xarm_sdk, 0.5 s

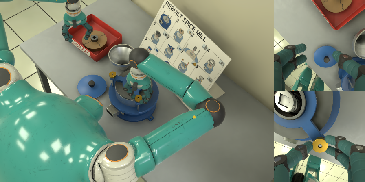R 366 -54 172, -1 0 -100, 28 -96 0, 21, tips 0 -20 145, 12 18 146, -12 18 146. L 441 318 203, 0 1 -100, 66 -76 0, 49, tips 0 34 145, 12 -32 147, -12 -32 146. Base. Camera -293 -529 1382, 46 34 -82, 60 -80 1
right.set_servo_cartesian([366.3, -54.3, 172.2, -179.9, 0.5, 16.2])
right.set_gripper_position(140)
right.move_thumb(0.0, -19.8, 145.2)
right.move_index(11.5, 17.8, 146.5)
right.move_middle(-11.5, 18.4, 146.5)
left.set_servo_cartesian([440.7, 317.9, 202.7, -179.9, -0.4, 40.9])
left.set_gripper_position(327)
left.move_thumb(0.0, 33.7, 145.5)
left.move_index(11.5, -32.1, 146.7)
left.move_middle(-11.5, -31.9, 146.3)
base.move(0.0, 0.0, 0.0)

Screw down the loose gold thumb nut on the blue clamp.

right.set_servo_cartesian([365.8, -53.6, 173.2, -179.8, 0.0, 41.6])
right.set_gripper_position(206)
right.move_thumb(0.0, -24.2, 145.3)
right.move_index(11.5, 21.6, 146.1)
right.move_middle(-11.5, 23.5, 146.0)
left.set_servo_cartesian([440.5, 318.1, 202.7, -179.9, -0.4, 40.9])
left.set_gripper_position(331)
left.move_thumb(0.0, 33.8, 145.4)
left.move_index(11.5, -32.1, 146.2)
left.move_middle(-11.5, -32.3, 146.3)
base.move(-0.1, 0.1, 0.0)
